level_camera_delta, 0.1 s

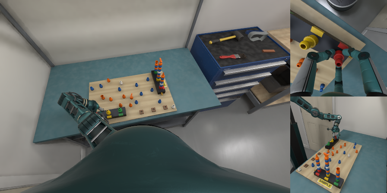R -329 775 321, 0 100 0, -97 0 -23, 24, tips 0 -19 153, 18 10 152, -19 11 152. Base. Camera 839, 0 86 51, 100 0 0

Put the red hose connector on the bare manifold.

R499501500500486500501t500499500i501501500m499501500
